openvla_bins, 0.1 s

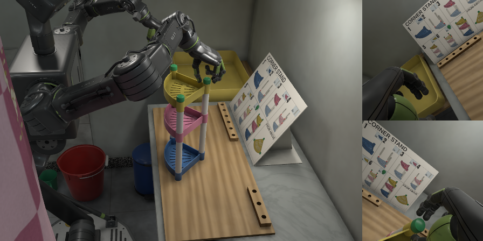R 84 -137 1208, -1 79 61, 99 -7 10, 32, tips 15 23 124, 23 70 125, 6 70 125, -10 41 63, -21 39 57. L -91 -300 1539, -2 81 59, -99 5 -10, 35, tips 15 -22 124, 23 -71 125, 7 -71 125, -10 -40 66, -21 -39 60. Base. Camera 957, 2 -81 -59

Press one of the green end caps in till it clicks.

127 123 122 128 128 128 85 128 128 128 128 128 128 128 128 128 128 128 128 128 128 129 128 128 128 128 128 128 93 128 128 128 128 128 128 128 128 128 128 128 128 128 128 128 128 128 128
